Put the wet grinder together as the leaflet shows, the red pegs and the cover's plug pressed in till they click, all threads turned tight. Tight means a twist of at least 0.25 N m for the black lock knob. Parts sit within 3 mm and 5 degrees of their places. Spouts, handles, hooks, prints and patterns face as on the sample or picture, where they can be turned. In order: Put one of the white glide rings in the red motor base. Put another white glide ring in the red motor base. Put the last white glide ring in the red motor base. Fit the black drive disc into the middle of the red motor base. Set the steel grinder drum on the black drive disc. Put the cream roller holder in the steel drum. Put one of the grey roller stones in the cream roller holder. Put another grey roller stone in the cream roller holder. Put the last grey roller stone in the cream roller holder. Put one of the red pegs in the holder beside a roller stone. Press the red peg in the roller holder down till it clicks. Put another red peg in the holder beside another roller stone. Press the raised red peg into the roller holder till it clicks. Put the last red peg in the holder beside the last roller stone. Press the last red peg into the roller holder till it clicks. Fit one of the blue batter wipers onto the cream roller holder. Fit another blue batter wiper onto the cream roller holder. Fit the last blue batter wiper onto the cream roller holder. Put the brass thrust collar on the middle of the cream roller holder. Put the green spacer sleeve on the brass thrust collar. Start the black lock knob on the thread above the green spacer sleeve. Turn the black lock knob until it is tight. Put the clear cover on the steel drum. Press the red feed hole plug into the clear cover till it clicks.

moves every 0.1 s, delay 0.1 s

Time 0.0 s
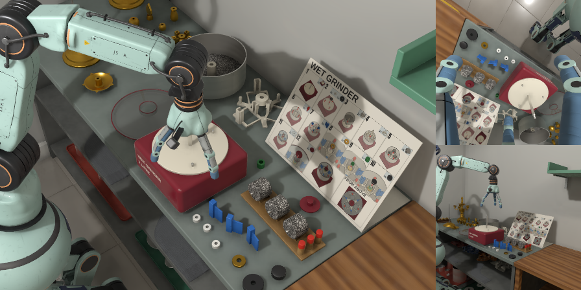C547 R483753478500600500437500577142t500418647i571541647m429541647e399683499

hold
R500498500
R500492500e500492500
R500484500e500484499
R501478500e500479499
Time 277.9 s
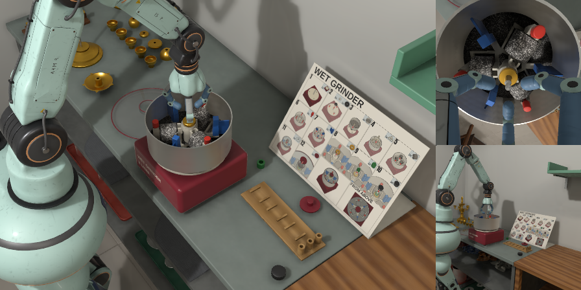C547 R479782542500600500591500459041t500471633i525514633m476514633e427657507

R500500500
Rm499500500
Rt500494506i506504506m494503506
Rt500479513i520512514m480512514
Rt500464514i531518514m469518514
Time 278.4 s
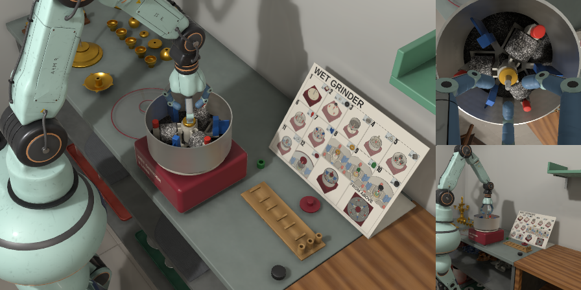C547 R479782542500600500591500459050t500467637i528516637m472516637e427657507

Rt500461508i535520508m465520508
Rt500470500i527516500m473516500
Rt500483498
hold
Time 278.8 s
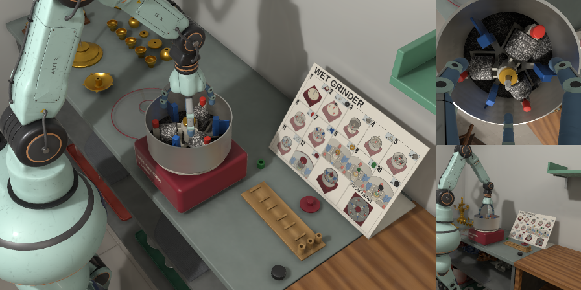C547 R479782542500600500591500459139t500423648i567539648m433539648e427657507

hold
hold
R502492501t500511500i490494500m510494500
R507485502500501500500t500513500i489493500m511493500
R520486507500502500500t500511499i490494500m510494500
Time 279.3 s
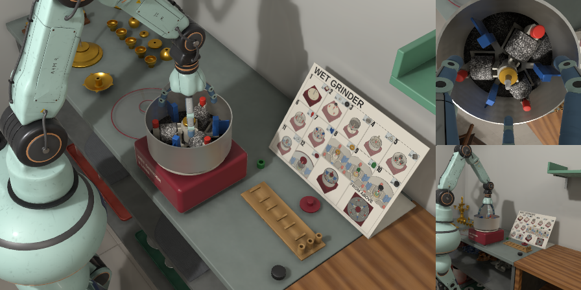C547 R479780542500600500591500459140t500421647i568539647m433539647e426657507

R533491512500503500500t500507500i490494500m510494500
R542495516t500505500i490494500m510494500
R546497516500502499500t500505500i490494500m510494500
R548499513500503499500t500506500i490494500m510494500
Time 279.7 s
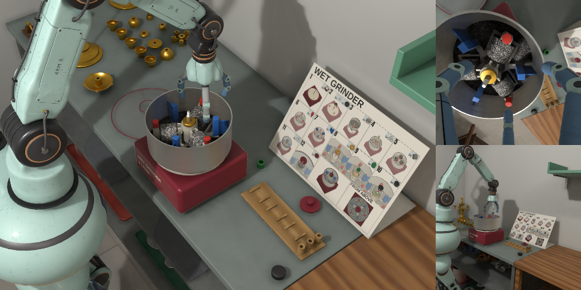C547 R492776547499600500590501456109t500435647i553531647m447531647e433661510

R548501510500503500500t500507500i490494500m510494500
R548506504500503500500t500508500i490494500m510494500
R547512498500503499500t500509500i490494500m510494500
R543520494500503499500t500509500i490494500m510494500
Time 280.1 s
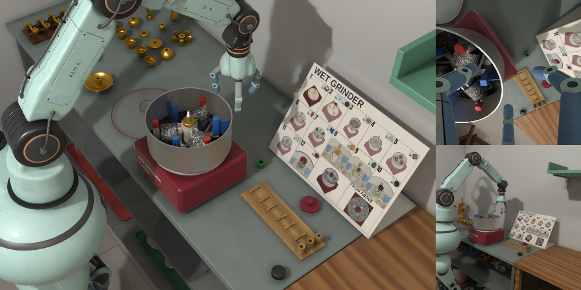C547 R513777550499600500588501452085t500443647i541524647m459524647e447670515

R537528493500503499500t500509500i489494500m511494500
R525537495500503499500t500511500i489494500m511494500
R513545498501503499500t500512500i489494500m511494500
R505549499t500512500i495497500m505497500
